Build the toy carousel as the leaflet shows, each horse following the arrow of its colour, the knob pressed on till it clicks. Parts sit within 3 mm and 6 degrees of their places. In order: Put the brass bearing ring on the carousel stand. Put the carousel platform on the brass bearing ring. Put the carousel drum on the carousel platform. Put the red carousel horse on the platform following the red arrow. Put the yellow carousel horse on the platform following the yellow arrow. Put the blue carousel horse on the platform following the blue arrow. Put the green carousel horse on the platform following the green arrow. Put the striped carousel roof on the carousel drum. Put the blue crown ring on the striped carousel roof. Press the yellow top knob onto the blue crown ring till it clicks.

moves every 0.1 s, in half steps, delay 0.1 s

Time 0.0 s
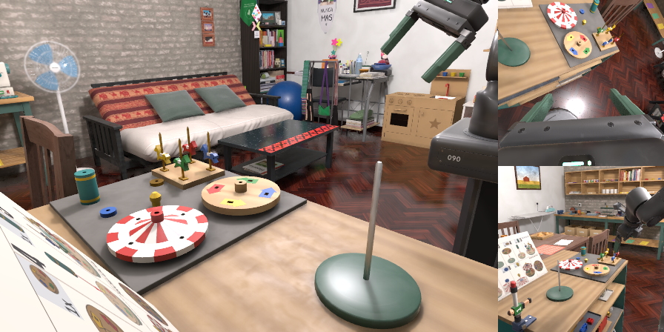C520 R572509414442580515468461586110e656400448

hold
B499497502
B498489509
B496478517
B495468526
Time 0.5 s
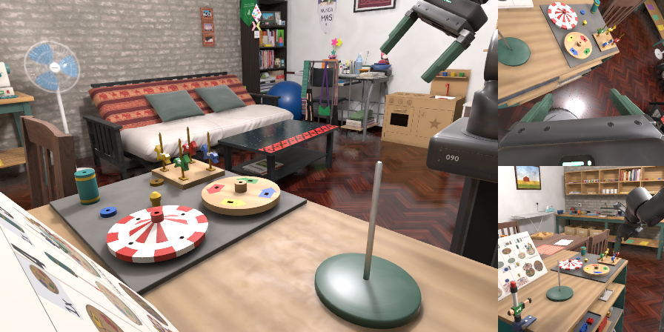C520 R571509415441580513466461585110e653400452

B494458533
B493450539
B491443545
B491439549
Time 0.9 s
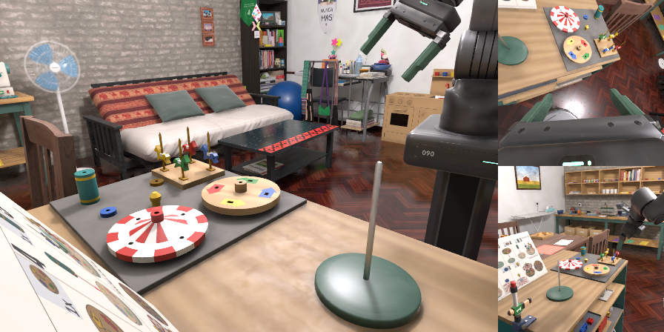C520 R564509421440580507457461582110e644400463

B491436551
B491434552
B491435552
B491438550
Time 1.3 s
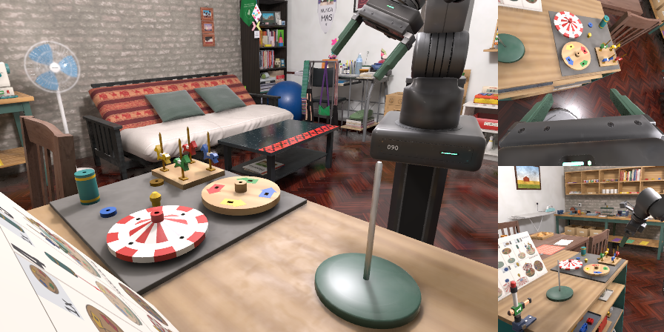C520 R551509428440580498445461574110e625400482

B492442546
B493448541
B493456535
B494465528
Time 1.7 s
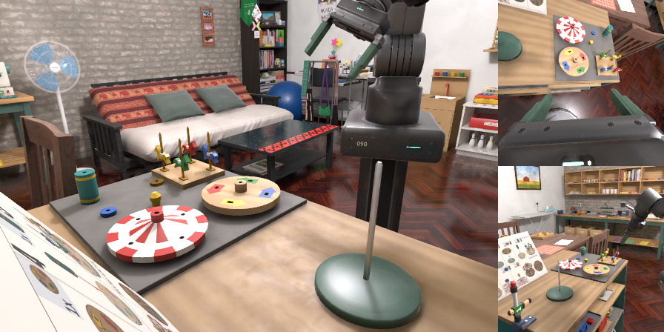C520 R539509432441580490436461566110e605400496

B496475520
B498486512
hold
hold
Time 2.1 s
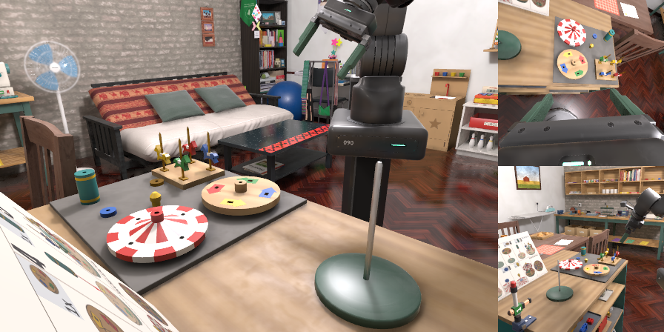C520 R535509434442580487432461562110e595400502

hold
hold
R493500498497506500460
R485500494495516497460
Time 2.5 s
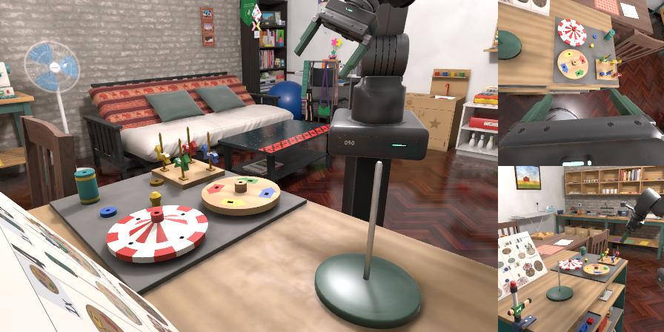C520 R535509433441580487433461563110e595400502

R473498489489530493460
R461500483482544491500
R450500479477556490500
R441502478476562489463
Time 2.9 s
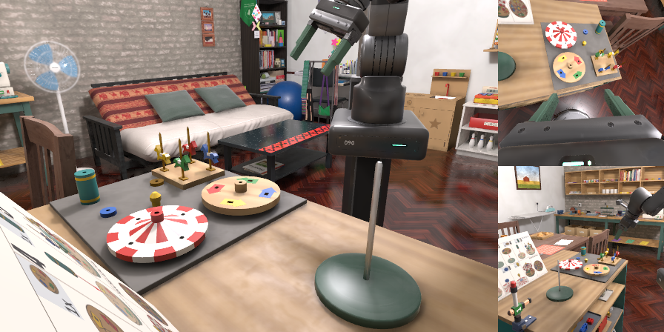C520 R528509431444582494450472582078e593400495

R435504480474566490500
R435508483474568490500
R433510484475570492500
R432514488475570492500
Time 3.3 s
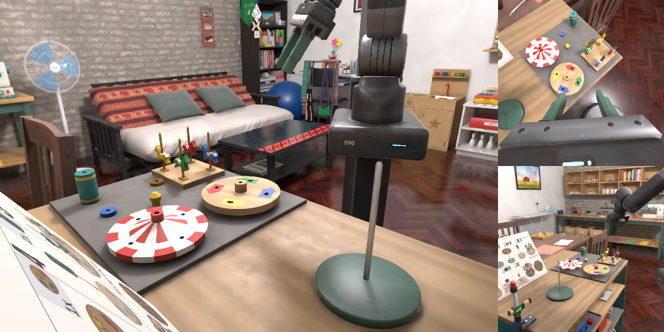C520 R514511426450587504496493600052e587400481

R430518492475568492500
R428520494477568493500
R429522495477570493500
R429526498475570494500
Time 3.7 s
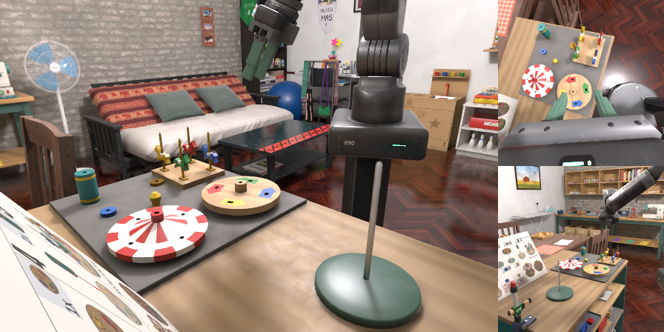C520 R497516424462592512553511584052e572405465

R426528503477570493500
R424530507478570495500
R425534509478570495500
R425536512478570495500
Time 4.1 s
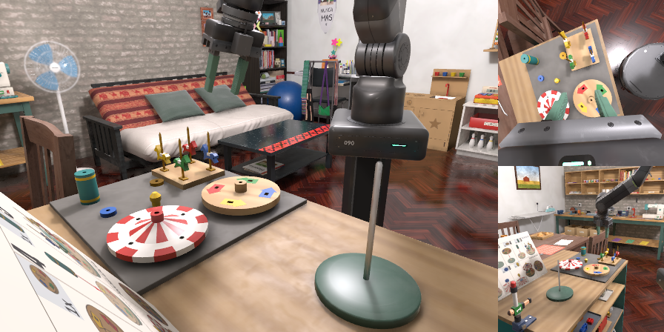C520 R480523425474596513589518542052e557412458

R423536516479570493500
R423538519478570492500
R422540521478570492500
R422544527479570493500
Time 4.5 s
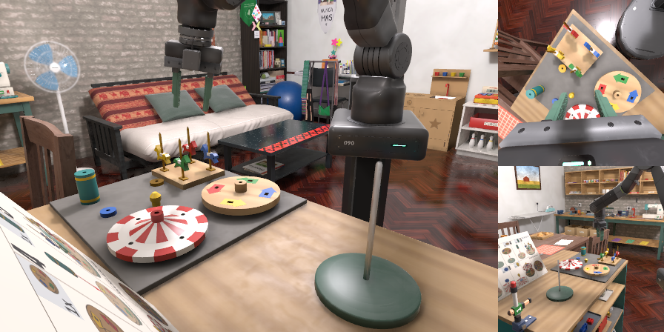C520 R464531428485598509599516494052e544419455

R420548534478574492500
R418552538478574492500
R427560533481562492500
R440568525486546496500
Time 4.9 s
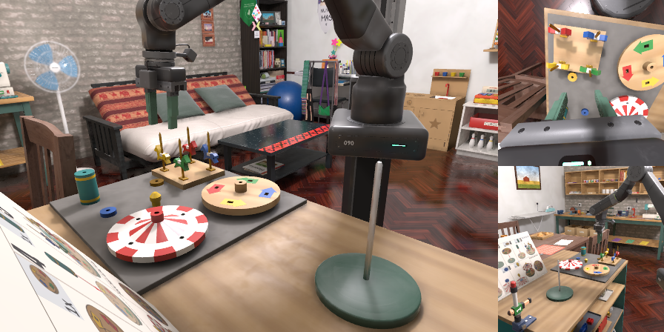C520 R444544436495600498578503438052e522434457

R462572513493524498500
R480572503
R491566502
R497558503
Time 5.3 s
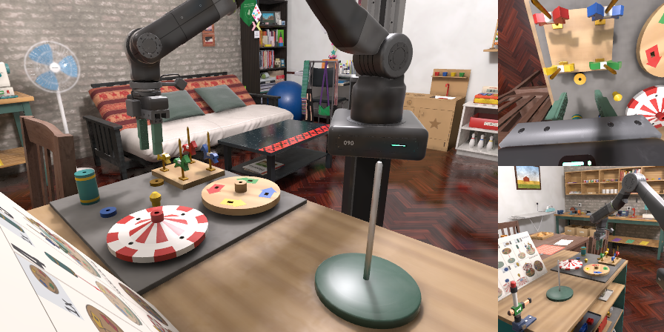C520 R438558437496600495571500429052e514443456

R501542502
R503526500
R503510500
hold
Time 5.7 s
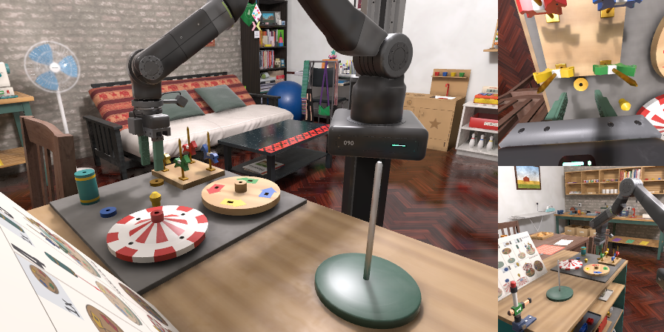C520 R438567437495600495571500430052e511448455

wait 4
R504496502
hold
hold
hold
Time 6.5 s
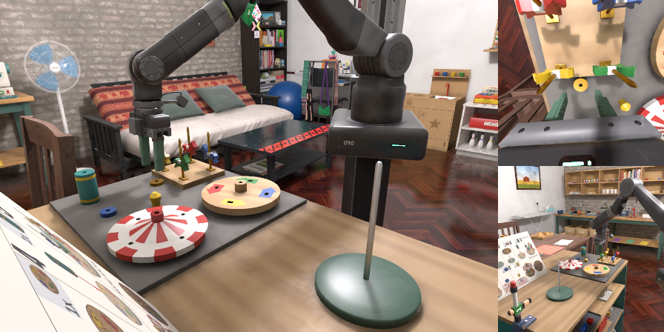C520 R438567437495600495571500430052e511448455

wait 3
R504514502
R504532502
R503536503
R503530503
R504524502
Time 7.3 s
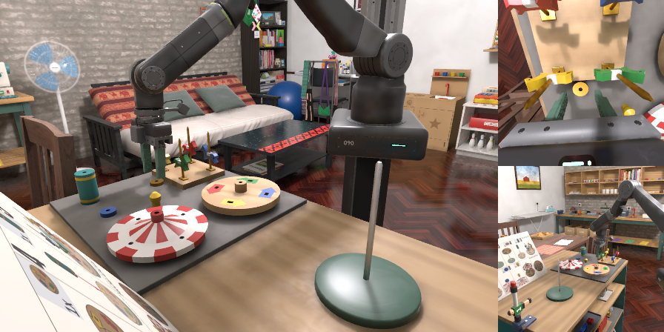C520 R438572438495600495571500430052e509451454

R504522502
R503516500
R501508502
R501502502
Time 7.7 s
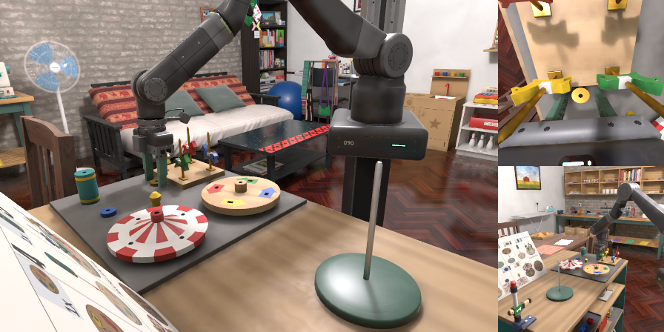C520 R439578438495600495571500430052e507454453

hold
R503500500498502501476
hold
R501500502500500500500
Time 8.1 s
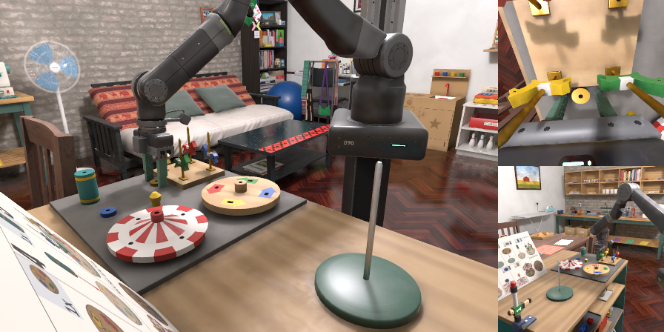C520 R439578438495600495571500429052e507454453

hold
R501500502
hold
R501500502501500502494
hold
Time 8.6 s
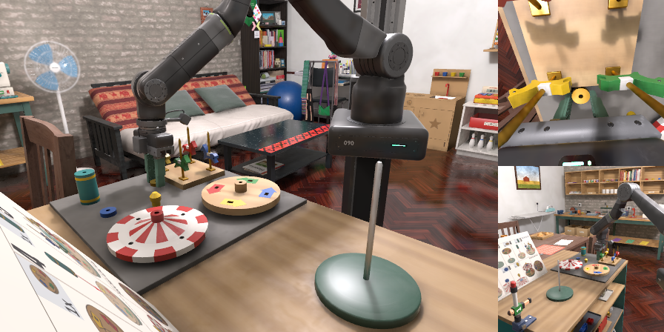C520 R439578438495600495571500429033e507454453

hold
R501490502
R500476500
R502458499
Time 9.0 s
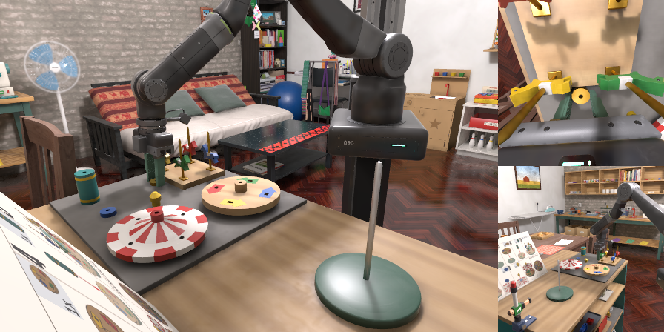C520 R438576438495600495571500429033e508453453

R502448496
R507446489499506498500
R515448477499514498500
R531464459500530497500
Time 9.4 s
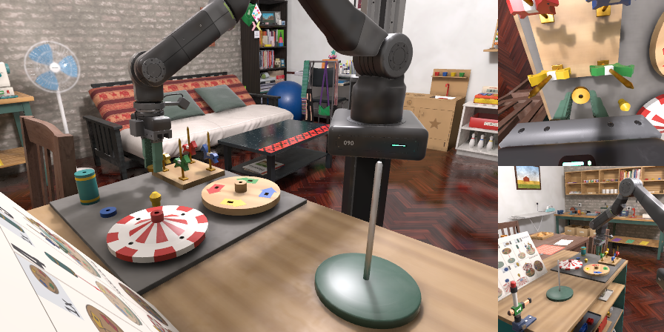C520 R439566436495600495568500427033e511448454

R548482441499548496500
R560494428501560494500
R571496422501566494500
R578496425501568494500
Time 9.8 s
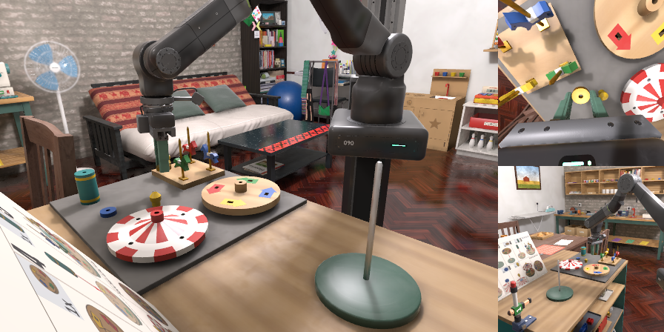C520 R450563422497600497537499407033e518444448

R582498429501568494500
R583496431500570497500
R583496434502570499500
R585496439503570497500
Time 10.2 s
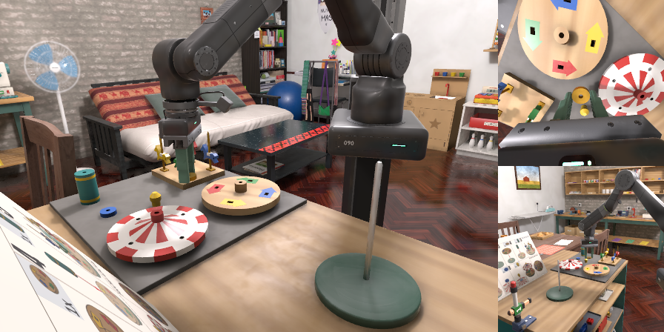C520 R470563405499600500479500402033e530440436

R589498444503570497500
R590496449502570499500
R590496453503568500500
R590496456503568500500
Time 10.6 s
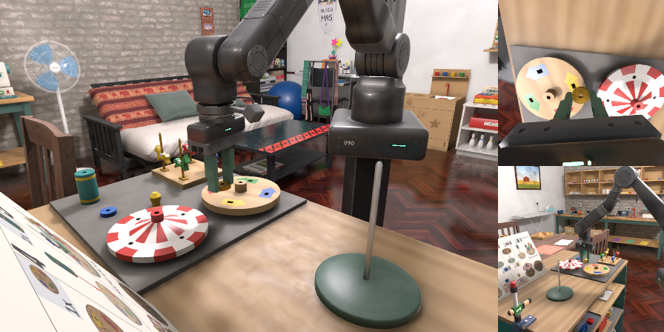C520 R486562394500600502437502422033e538438431

R593496459503570500500
R595496465504572502500
R595498468504572505500
R593502469504568505500
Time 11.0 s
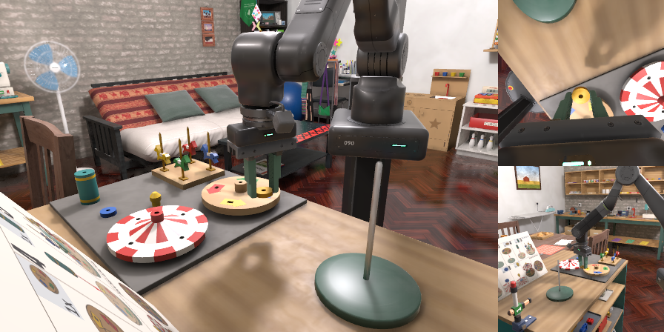C520 R506562385500600506406502465033e550435426

R589510470503560503500
R569528470501538502500
R546544474
R525550480
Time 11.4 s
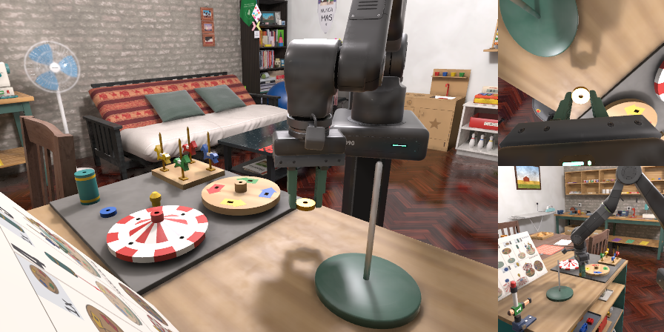C520 R523567379500600507400500500033e560435420

R511546491
R504534499
R503522500
R501510502
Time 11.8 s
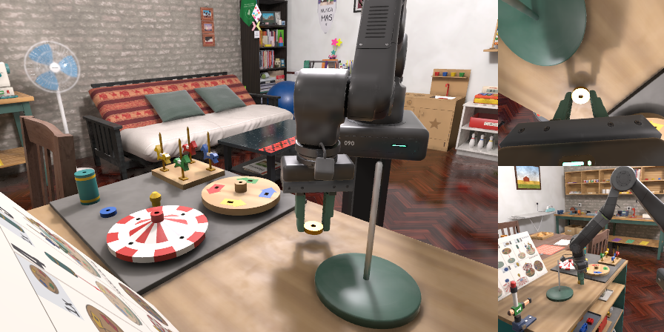C520 R525576377500600507400501500033e560441414

hold
hold
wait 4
R501500502
R501504502
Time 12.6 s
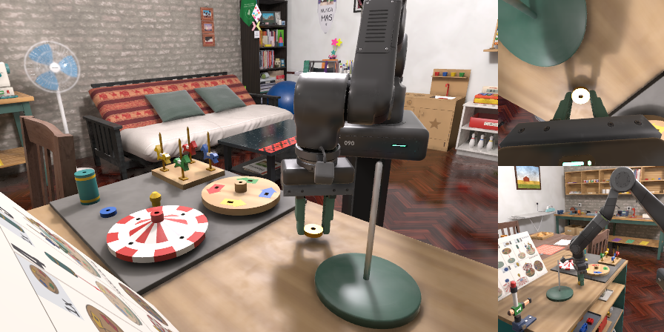C520 R525577376500600507400500500033e560442413

R501508502
R501508502
R501508502
R501508502
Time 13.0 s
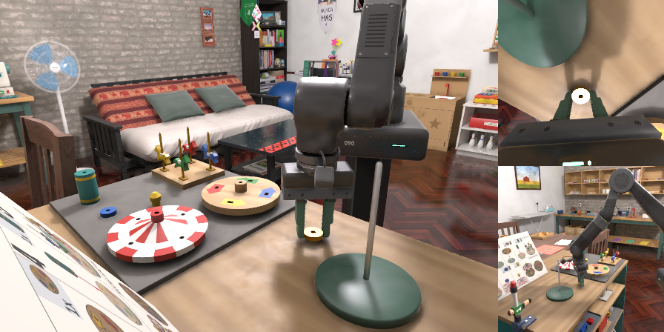C520 R525579376500600507400500500033e559443413

R501508502
R500506500
R500504500
hold
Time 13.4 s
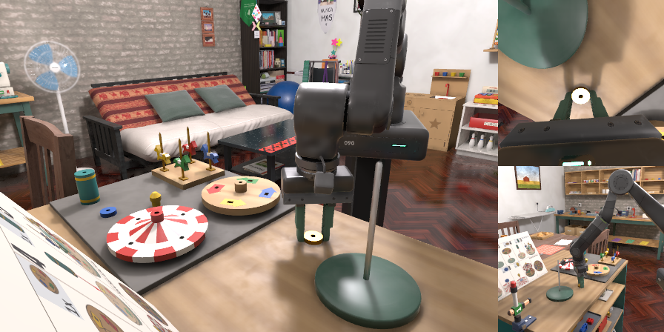C520 R525580376500600507400500500033e559445412

R501502502
hold
hold
R501498502
hold
hold
hold
R501498502500500500523
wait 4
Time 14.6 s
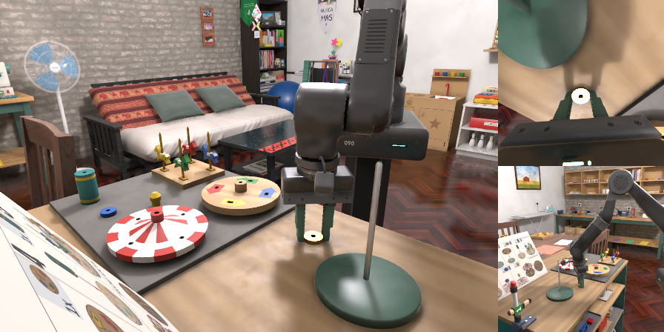C520 R525580376500600507400500500050e559445412

hold
R500500500498500501500
R500498500496500501500
R501494502489500499500
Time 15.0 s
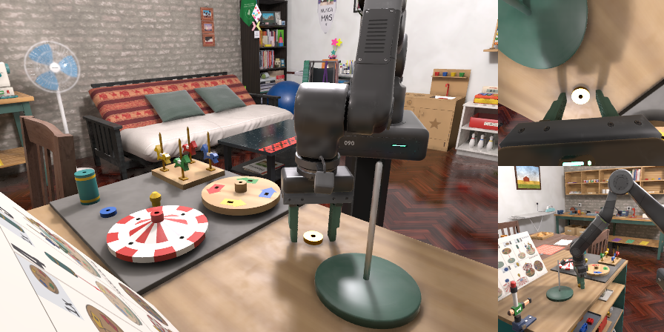C520 R525580376500600506400500500056e559444412

R501490504482498499500
R501486502474498500500
R503484500470498498500
R501484502468498498500
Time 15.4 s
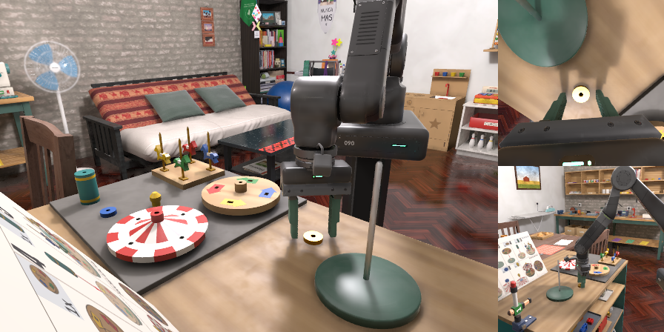C520 R526578376501600491400501498056e559441415

R500486503468498498500
R500488503469498499500
R500490500472498500500
R501490502473496499500
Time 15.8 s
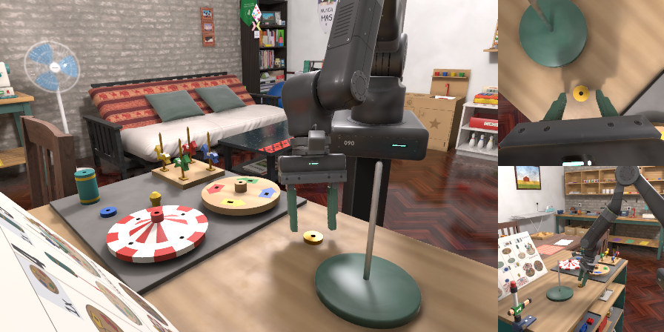C520 R525576376502595468400501497056e555436421

R501490502473496499500
R501490502473498499500
R501490502470498498500
R501490502470496498500
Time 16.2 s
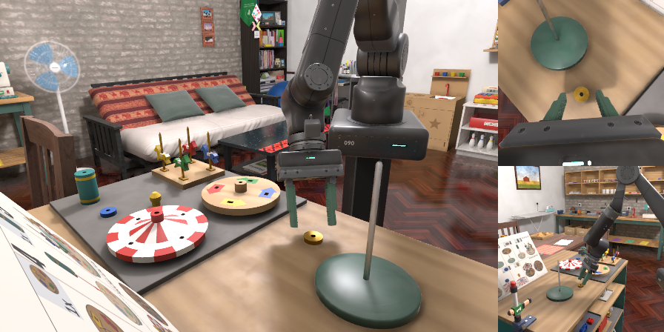C520 R525574376503586450400501495056e549434426

R503490500473496499500
R502492499479498499500
R503494500486498498500
R503496500492498499500
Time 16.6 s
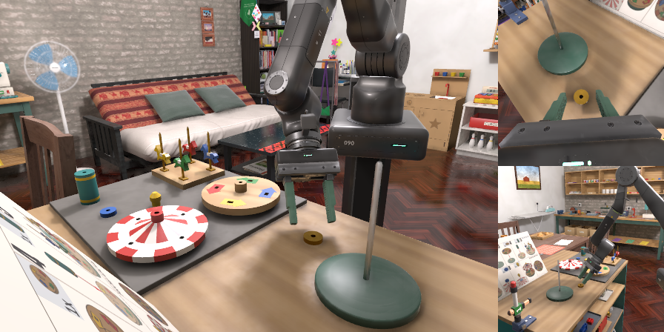C520 R525572376504576435400500494056e540436432

hold
hold
R501498502499500498500
hold
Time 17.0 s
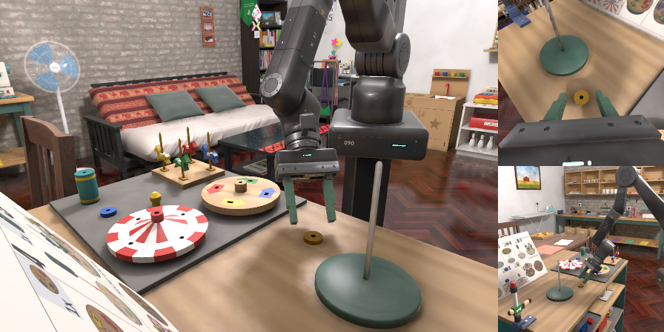C520 R525572376505575434400500493056e538436432

hold
hold
R503512495
R504526489
R504528489
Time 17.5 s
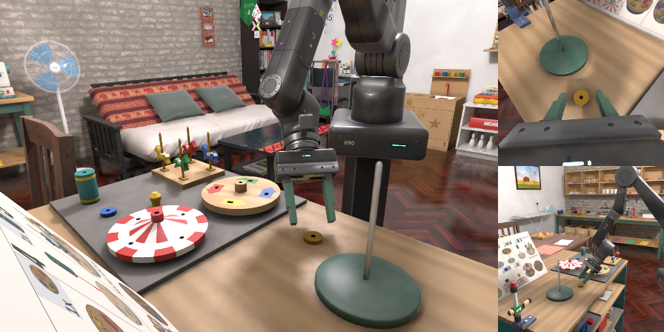C520 R525573376505574433400500493056e537437432

R504522492
R502514496500498503500
R502510499
R501504502500500500500
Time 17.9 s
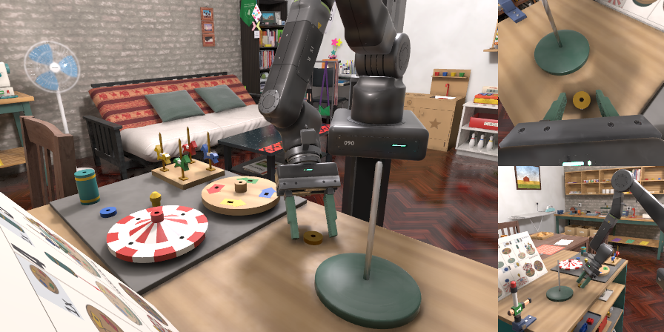C520 R526579374505575433400500492056e535442429

hold
hold
R501502502500500500472
hold
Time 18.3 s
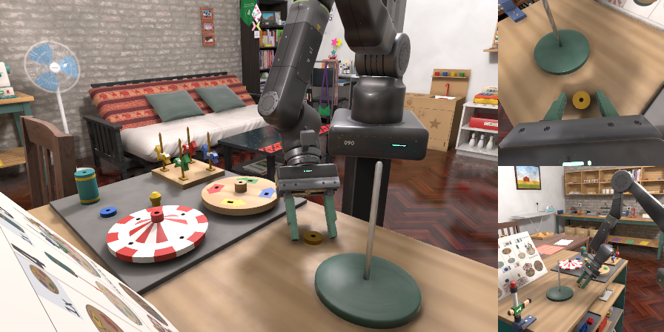C520 R526579374505574433400500492056e535443428

hold
hold
hold
hold
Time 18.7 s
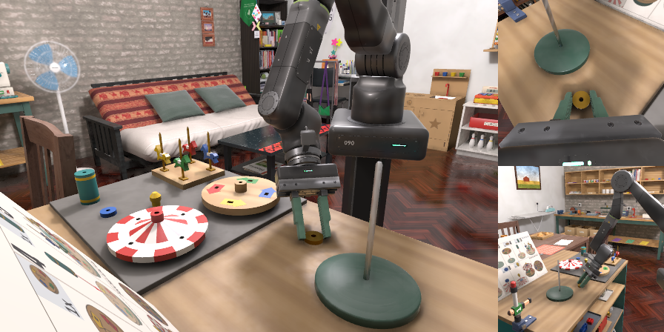C520 R526579374505574433400500492033e535443429

hold
R501502502501500502494
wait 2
R501492502
R501482502
R502464499
R503452497
